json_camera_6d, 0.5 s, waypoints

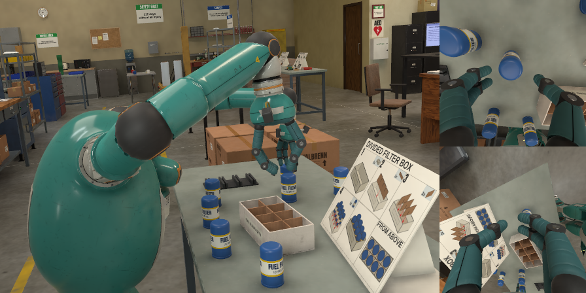R 126 38 926, 19 96 18, -97 15 21, 17, tips 0 -18 145, 12 16 146, -12 16 146. L 244 63 1595, 7 97 22, 28 19 -94, 71, tips 0 45 145, 12 -43 146, -12 -43 146. Base. Camera 576, -7 -97 -23
{"right": {"position": [0.126, 0.038, 0.926], "rotation": [-0.172, 0.214, -0.961, -0.967, 0.152, 0.207], "gripper": 0.017, "thumb": [0.000, -0.018, 0.145], "index": [0.012, 0.016, 0.146], "middle": [-0.012, 0.016, 0.146]}, "left": {"position": [0.244, 0.063, 1.595], "rotation": [0.958, -0.127, 0.257, 0.278, 0.194, -0.941], "gripper": 0.071, "thumb": [0.000, 0.045, 0.145], "index": [0.012, -0.043, 0.146], "middle": [-0.012, -0.043, 0.146]}, "base": [0.000, 0.000, 0.000]}

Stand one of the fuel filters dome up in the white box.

{"right": {"position": [0.126, 0.038, 0.925], "rotation": [-0.171, 0.215, -0.962, -0.967, 0.153, 0.206], "gripper": 0.018, "thumb": [0.000, -0.018, 0.145], "index": [0.012, 0.017, 0.146], "middle": [-0.012, 0.016, 0.146]}, "left": {"position": [0.243, 0.072, 1.598], "rotation": [0.958, -0.129, 0.257, 0.278, 0.195, -0.941], "gripper": 0.071, "thumb": [0.000, 0.045, 0.145], "index": [0.012, -0.044, 0.146], "middle": [-0.012, -0.044, 0.146]}, "base": [0.000, 0.000, 0.000]}
